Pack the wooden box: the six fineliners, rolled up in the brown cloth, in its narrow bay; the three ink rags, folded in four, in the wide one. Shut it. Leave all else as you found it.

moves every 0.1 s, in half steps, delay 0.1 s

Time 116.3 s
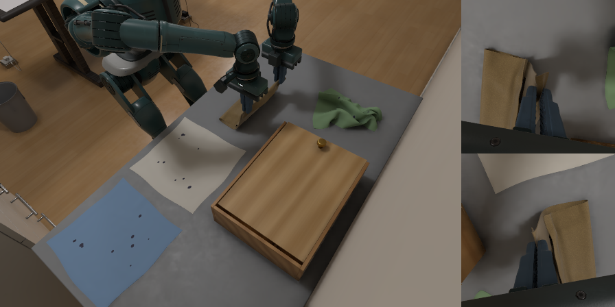C554 R499664413500600500423500564002e426591404 L524663443500600500577500436007e519599516

R486492513 L484494514
R484496514 L482498514
R482500514 L482500514
R482504514497500499500 L482504514
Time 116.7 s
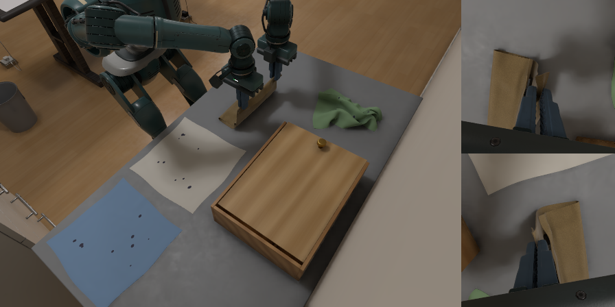C554 R496663416500600500423500564002e424588404 L521662445500600500577500436007e520597519

R484506514 L484506514499500498500
R484508514498500496500 L484508514497500497500
R484510514498500496500 L484510514497500497500
R484510514496500495500 L486510513496500495500
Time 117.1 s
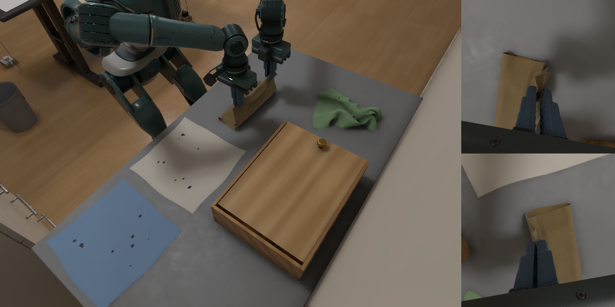C554 R492664418502600499423502564002e421586403 L517664449502600498577498436007e521596523

R486512513496500495500 L485512511496500495500
R486512513496500495500 L485512511496500495500
R486514513496500495500 L486514513496500495500
R486514513495500493500 L486514513496500495500
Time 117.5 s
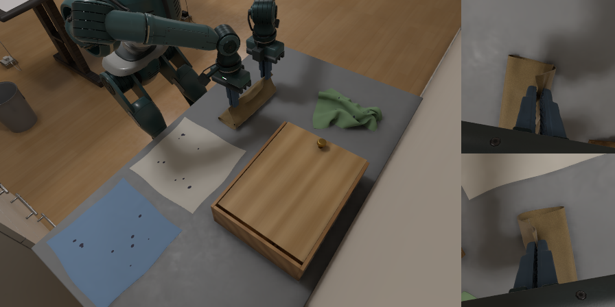C554 R489667421506600495424507564002e419584403 L514666451505600495576493436007e521595526

R487514510495500493500 L487514510496500495500
R487514510496500495500 L487514510496500495500
R489516509496500495500 L487514510496500495500
R489516509495500493500 L489516509495500493500
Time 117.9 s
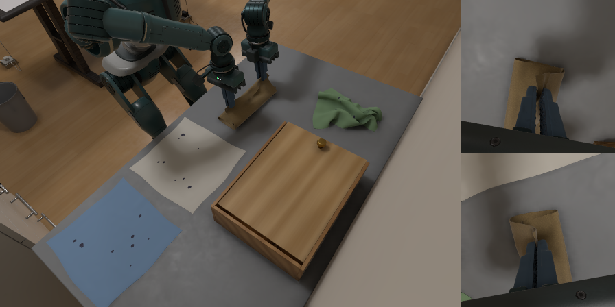C554 R486670424510599492424513564002e417583403 L511669453509599492576488436007e522594528

R491518509495500493500e502488510 L491518509495500493500
R492518508496500495500 L491518509495500493500
R492518508496500495500 L492518506496500495500e497494499
R492518506493500494500 L492518506496500495500
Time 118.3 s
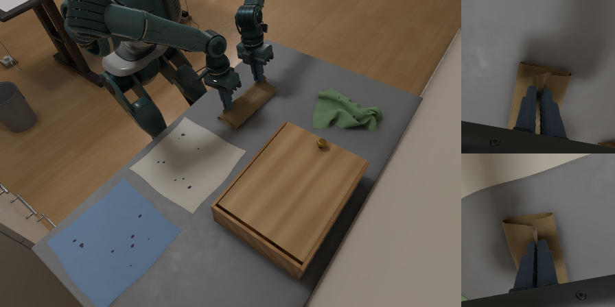C554 R484674425514598489425518563002e418581404 L509673455514598488576482437007e522594529

R492514506495500493500 L493514505496500495500
R495510504496498495500 L495510504496500495500
R497506503e506482519 L497506503
R497504503499500498500e512472532 L497504503498500496500
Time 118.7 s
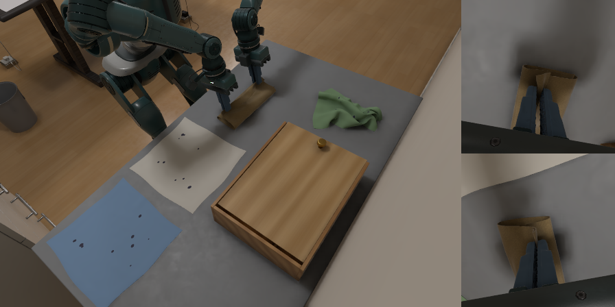C554 R483677426518597485425523562002e418579406 L508676456517597485575477438007e522593529

Re506480524 L499502503499500498500
hold
hold
hold
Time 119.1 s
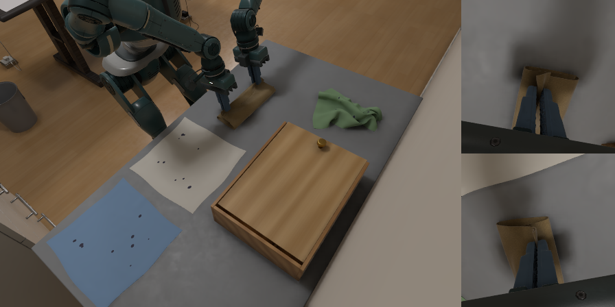C554 R483677427518597485425524562002e420575410 L508677457518597485575476438007e522593529

R504496498 L501496497501500502500
R505492496502500504500 L505492496503500503500
R508486492505500507500 L508486494505500507500
R509480491508500508500 L509482491508500508500
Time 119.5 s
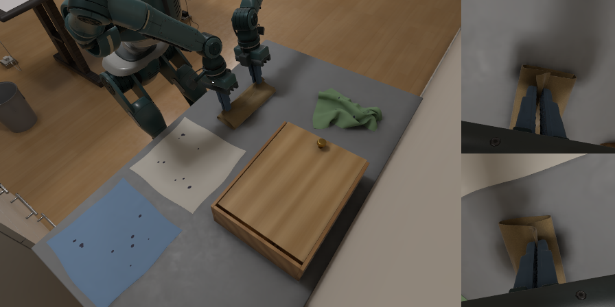C554 R483676426517598486425522562002e419576410 L508675456517598486575478437007e522593529

R511478491506500508500 L511480491508500508500
R513480490506500508500 L511480491508500508500
R514482487508500508500 L514480487506500508500
R516482486507500506500 L515482485506500508500
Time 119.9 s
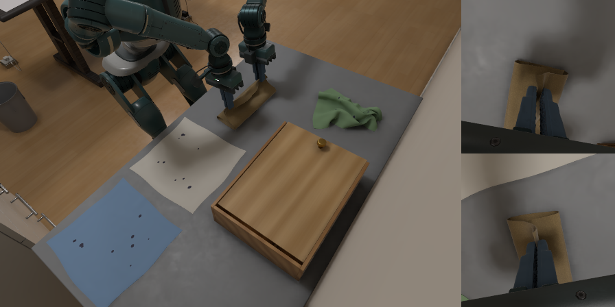C554 R486672424511599491424514563002e419578407 L511671454511599491576486436007e522594528

R518482486505500507500 L518484486505500507500
R520484485505500507500 L520484485505500507500
R521488482505500507500 L521486484505500507500
R521492482505500507500 L521490482504500505500
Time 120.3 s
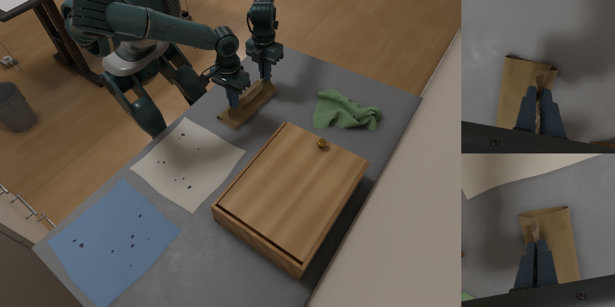C554 R490668421506600495424507564002e420581406 L515667451505600496577493436007e521595526

R522494481504500505500 L522494481504500505500
R522496480503500503500 L524498481503500503500
R522500480502500504500 L524500481503500503500
R522502481502500504500 L524502481
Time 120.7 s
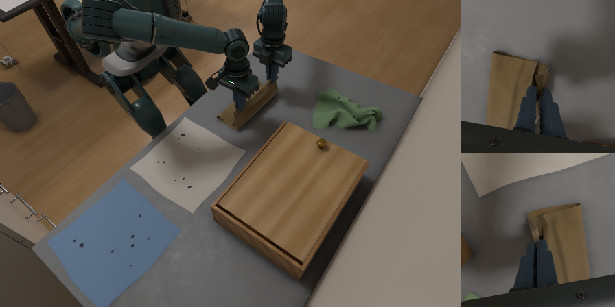C554 R495667416502600499423503564002e423585405 L520666446502600499577498436007e520597521

R524506481 L522506481501500502500
R522512481 L522510481
R521516482 L521516482
R521516482500500500500 L521518484
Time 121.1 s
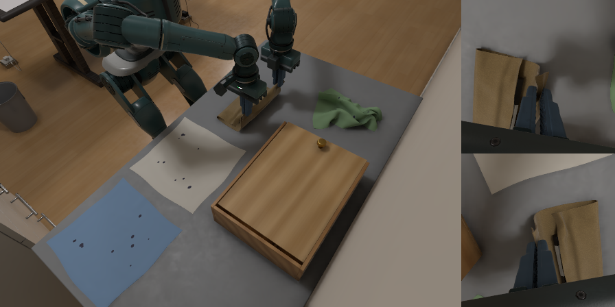C554 R499668413501600499423501564002e427589406 L525668442500600499577499436007e519600517

R521516482e515536494 L521518484
R519520483 L519518483
R518522481 L519520483502500499500
R518522486 L518522486
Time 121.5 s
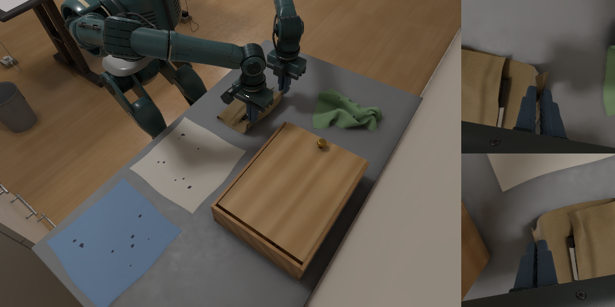C554 R504672409500600499423501564002e430596405 L529672439500600500577500436007e518604513

R515520489 L515522489
R511518491 L511520491
R508514492 L510514493
R506510493 L507508495
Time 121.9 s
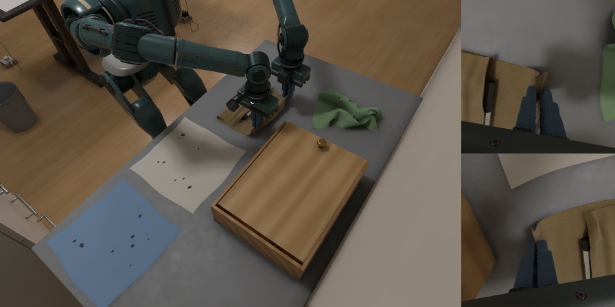C554 R507676406501600499423501564002e433600407 L532676436500600500577500436007e517608509

L503504497
R502500499
hold
hold
R497496503 L497494503
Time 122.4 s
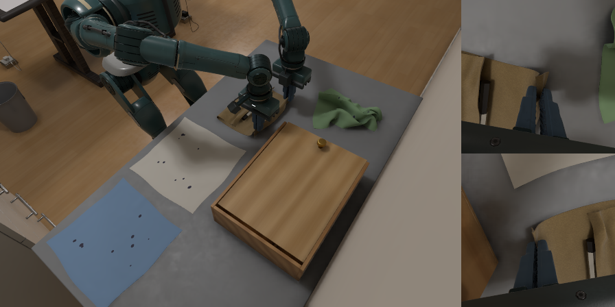C554 R508677406501600499423501564002e434602407 L532677436500600500577500436007e517609508

R492490508 L494488507
R489482509501500502500 L489482509
R486478513 L485478511
R484476514 L486476513499498503500
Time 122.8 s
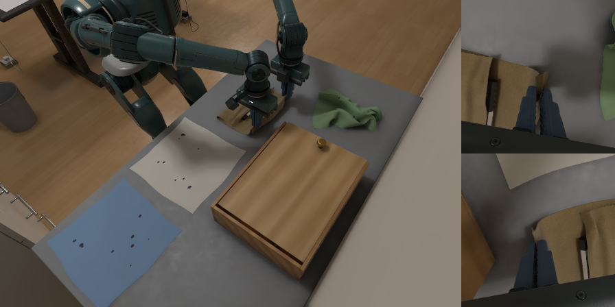C554 R506675407500600499423500564002e433600406 L531674437501600500577500436007e517607509

R484476514 L486476513
R482476514503500501500 L484478514
R483478516 L482478514
R481482517 L479482518
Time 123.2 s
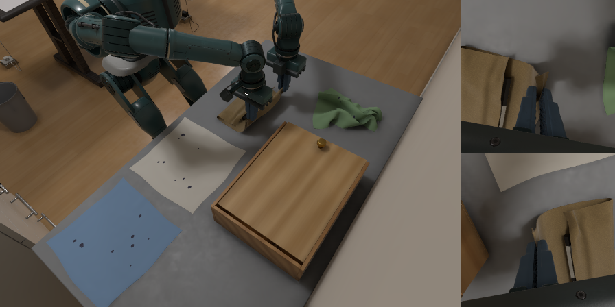C554 R502670410500600500423500564002e430595405 L527669440500600500577500436007e519603513

R481484517 L479484518
R479486518 L479486516
R479486518 L479486516
R478490519 L478488519
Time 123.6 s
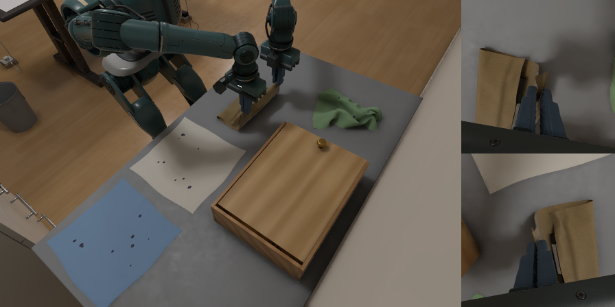C554 R498666414500600500423500564002e426591404 L523666444500600500577500436007e520600518

R478494519 L478494519
R478500519 L478500519
R478506519 L478506519e502486514
R478510519 L478510519
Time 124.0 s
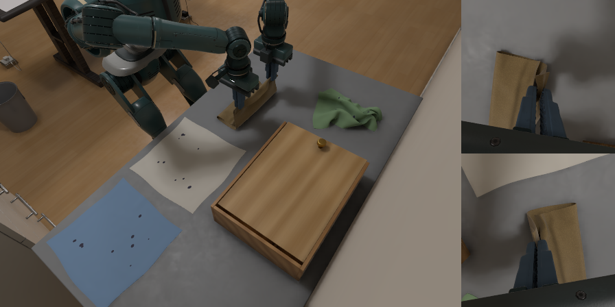C554 R493665418500600500423500564002e423588403 L518665448500600500577500436007e521597522

R478512519 L478512519
R479514518 L479516518
R481516517 L480518515
R482518514 L480518515
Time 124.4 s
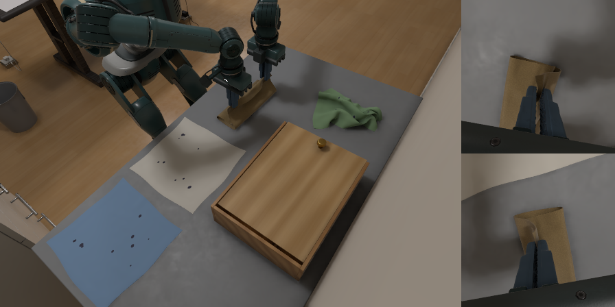C554 R488668422500600500423499564002e420586403 L513668452500600500577500436007e521596524

R482520514 L482520514
R484522514 L484522514
R485524511 L485524511
R489524509 L489524509
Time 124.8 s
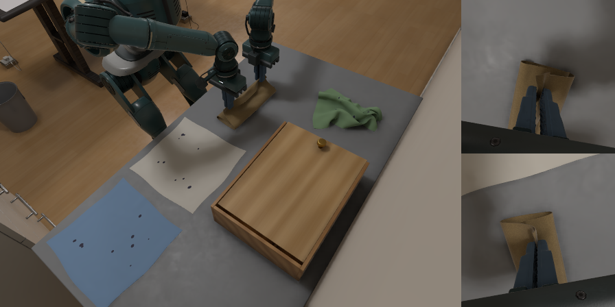C554 R485673425500600500423499564002e420586402 L510672455500600500577500436007e522596526

R491520509 L491520509
R492516508 L493516505
R495512504 L495510504
L496506502
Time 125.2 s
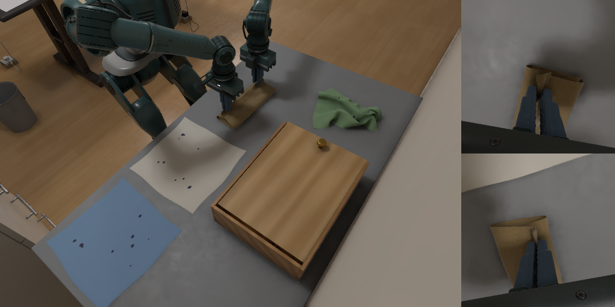C554 R483677427500600501423499564002e420587402 L508676456500600500577500436007e523598526

L500502500
hold
hold
R500500500501500502540 L500500500501500502537
R499500498502500504540 L501498502503500503500
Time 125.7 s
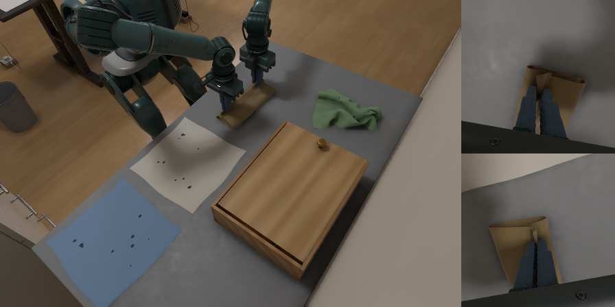C554 R483677427500600501423499564002e420587402 L508677456500600500577500436007e523598526

R499498498503500503540 L503498501503500503500
R499498498504500505500 L502498499504502505500
R499498498505500507500 L500498500505502507500
R499498498505500507500 L502498499505500507500
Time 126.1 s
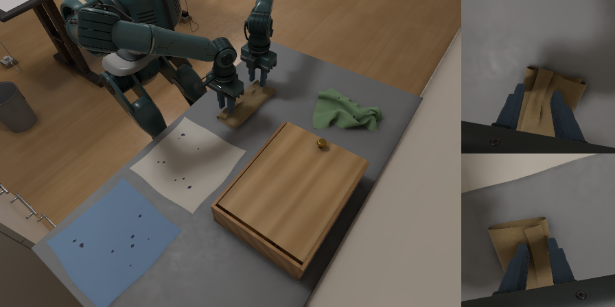C554 R483677426497600503423496564030e420589401 L508676456497600502577504436039e523599525

R499498498505500507500 L500498500505500507500
R499498498505500507500 L503498501505500507500
R501498497504500505500 L503500501504500505500
R501498497503500503500 L503500501504500505500
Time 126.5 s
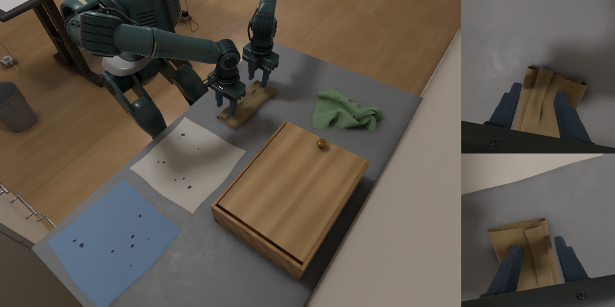C554 R482677426492599507424490564043e421590401 L508676457492599506576510436044e523600524

R499500498503500503500 L500498500
L500498500503500501500
hold
hold
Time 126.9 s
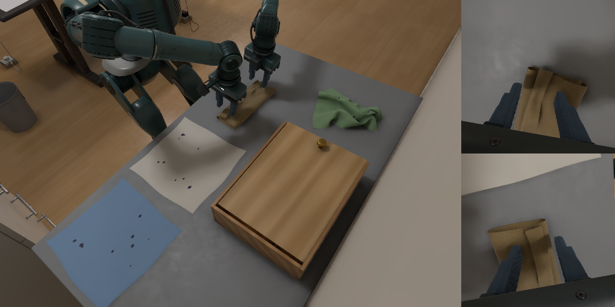C554 R482676426490599509424487564043e422591400 L509676457490599509576513436044e523601523

R499500498501500502500 L503500501501500502500
R499500498502500504500 L503500501502500504500
R501500497502500504500 L503502503503500503500
R500500496504500505500 L503502503504500505500
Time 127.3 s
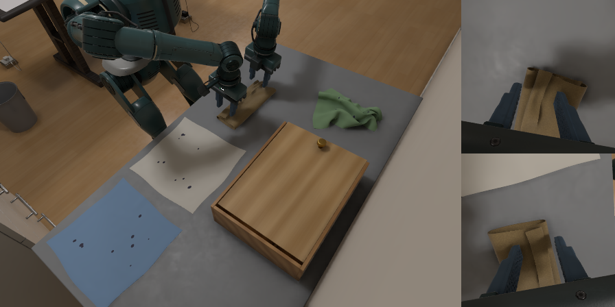C554 R482676425488599509424485564043e422592400 L509676457488599510576515437044e523601523

R498500495504500505500 L503502503504500505500
R498502495504500505500 L505502502504500505500
R498500496504500505500 L505500502504500505500
R499500494505500507500 L505500502505500507500
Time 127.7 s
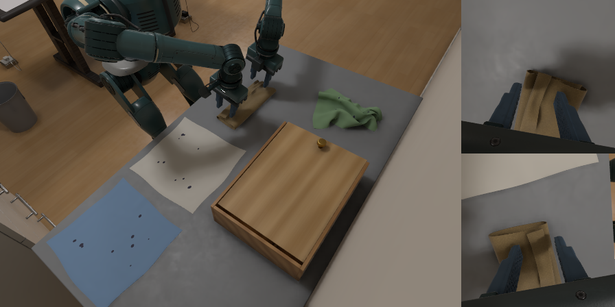C554 R482676424485598512425481563043e422593400 L510676457485598513575519437044e523602523

R498502496504500505500 L503502503505500507500
R498506496504500505500 L502506504504500505500
R497508499504500505500 L502510504502500505500
R496512502504500505500 L500512504504500505500
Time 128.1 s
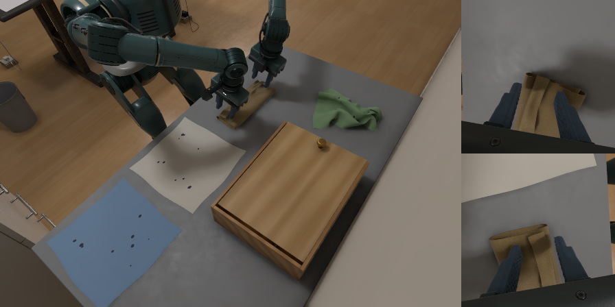C554 R482677423481597516426476562043e423595400 L511676458481597516574525438044e523604522

R493510505 L494510507
R488506507501498502500 L488506507
R485502511 L487502510
R485500511 L486500513
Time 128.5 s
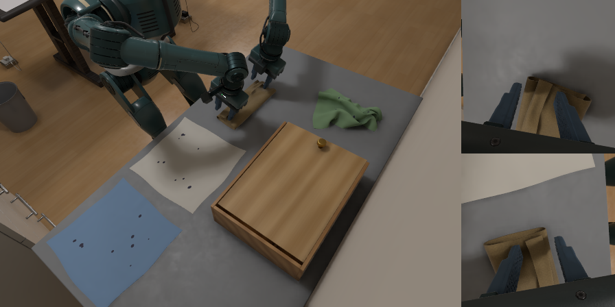C554 R480679424479596517426473561043e424597399 L509679459479596518574527438044e523605522

R485500511 L486500513
R486500513 L486500513
R486500513 L486498513501500502500
R486498513 L485498511
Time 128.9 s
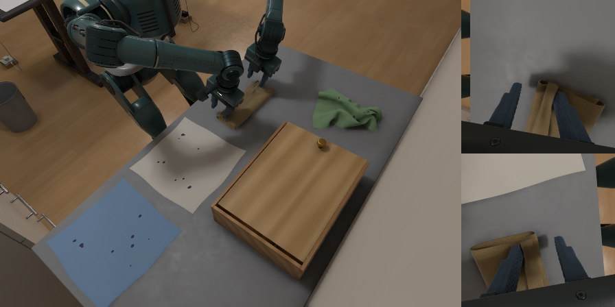C554 R477679427479596517426473561043e422595399 L506679462479596518574527438044e524604524

R486498513 L485500511
R486500513 L486500513
R485500511 L486498513
R485498511 L485498511
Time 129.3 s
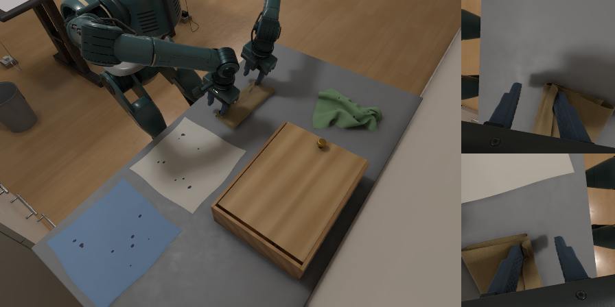C554 R474679430479596517426473561043e420594398 L503678465479596518574528438044e524604526

R486498513 L485498511
R486498513 L486498513
R486498513 L486498513
R485496511 L485496511
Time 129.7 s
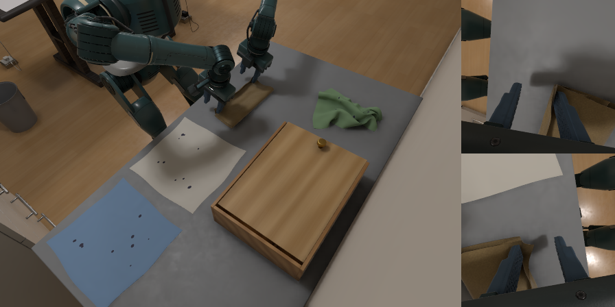C554 R471679432479596517426473561043e419593398 L500678467479596518574528438044e525603528

R489492509 L489492509497500499500
R492488508497500499500 L492488508497500497500
R493486505497500497500 L493486505
R495486504498500496500 L495486502499500498500
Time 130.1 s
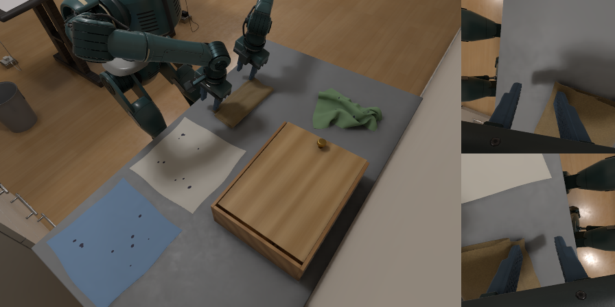C554 R468677434479596517426473562043e417591398 L498676469480597517574526438044e525601530

R496490502 L496490502499500498500
R499494503499500498500 L498494501499500498500
hold
L500498500
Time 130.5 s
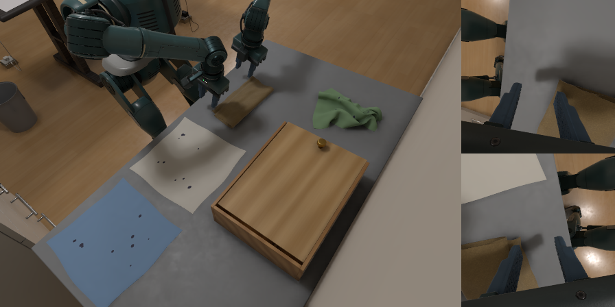C554 R467675435481597516425475562043e415589398 L497674470481597516574525438044e524600531

hold
hold
R507498497498500496472 L503498492495500498472
R517496495497500493500 L508498483491500495500
R529494492495502489500 L513496475489500494500
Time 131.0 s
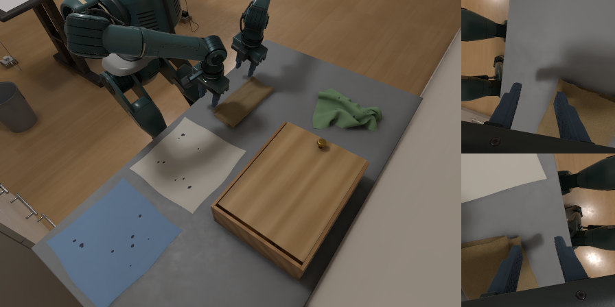C554 R468675435482597515425477562041e415589398 L497674469482597515575523438043e524599531

R535494489494502485500 L516494467488500492500
R538494487495500483500 L517492464485498491500
R538494487495500483500 L515494465484498489500
R540502491495502483500 L513502461483500490500
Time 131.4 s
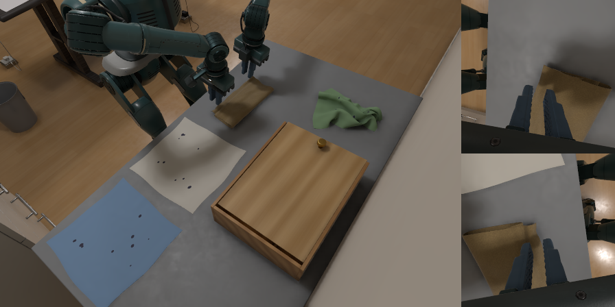C554 R475673433492599511424487563015e416588399 L500673463487599506576514436016e524598530

R540510496495502485500 L511510460483500492500
R533516496498500486500e512502508 L510516467487498495500
R523518498500500489500e509502505 L507518477490498498500
R513518499e507506501 L503518488
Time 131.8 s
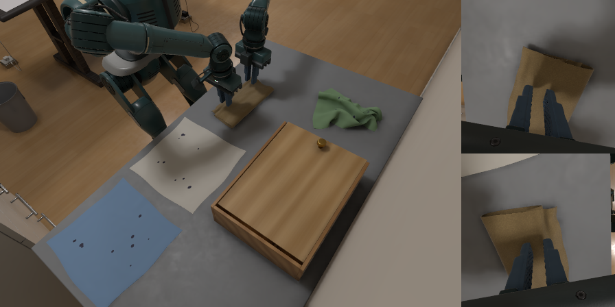C554 R483675431504600509423497564015e418588400 L503674455493600494577502436016e524599528

R504516498499502498500e506508499 L500516496497500499500
R500510500 L500510500
hold
R500500500 L500500500
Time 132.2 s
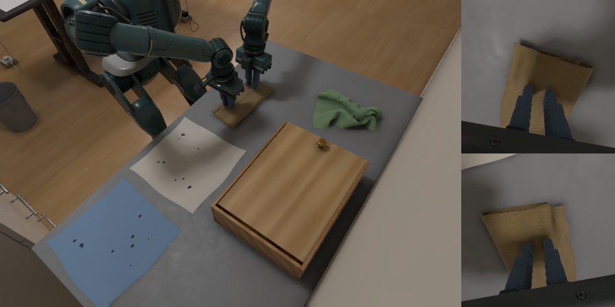C554 R485678431506599508424500565015e419589400 L503677453493599491577500436016e524601528

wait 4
R500502500 L500502500
hold
R500504500 L500502500
hold
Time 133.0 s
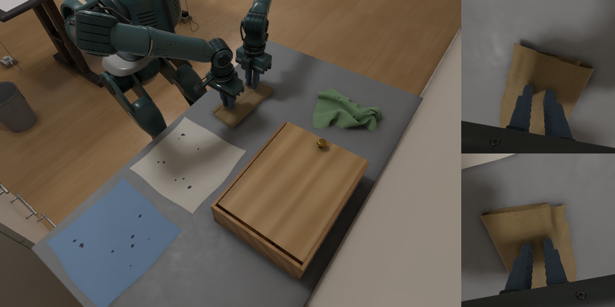C554 R485678431506599508424500564015e419589400 L503678453493599491577500436016e524601528

R500502500 L500502500
R500502500
R500504500 L500502500
hold
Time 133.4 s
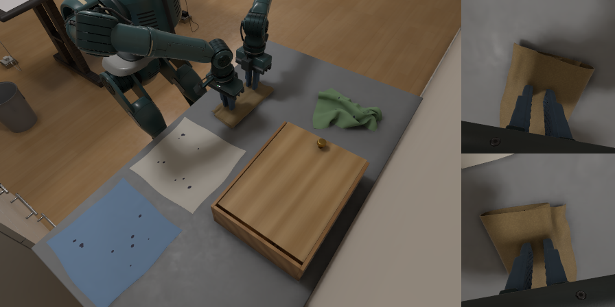C554 R485679431507599508424500564015e419589400 L503678453493599491577500436016e524601527

hold
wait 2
R502502499 L501502497
R505502496 L505502496
R508504494 L507500495
